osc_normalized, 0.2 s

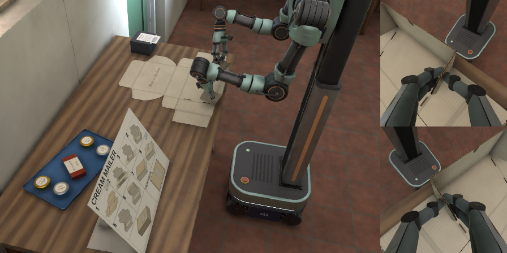R 385 -143 855, -17 44 -88, 58 77 27, 0, tips 0 -7 145, 12 6 145, -12 13 148. L 395 138 855, -21 -43 -88, -53 80 -27, 0, tips 0 6 145, 12 -6 145, -12 -13 148. Base. Camera 292 1480 1944, 10 -71 -70, -98 -19 5

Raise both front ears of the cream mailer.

[0.002, 0.068, 0.003, 0.000, 0.000, 0.000, 0.99, 0.000, 0.000, 0.000, 0.000, 0.008, 0.000, 0.000, -0.002, -0.007, -0.008, -0.071, 0.003, 0.002, -0.002, -0.005, 1.00, 0.000, 0.000, 0.000, 0.000, -0.008, 0.005, 0.000, -0.002, -0.005, 0.000, 0.000, 0.000]
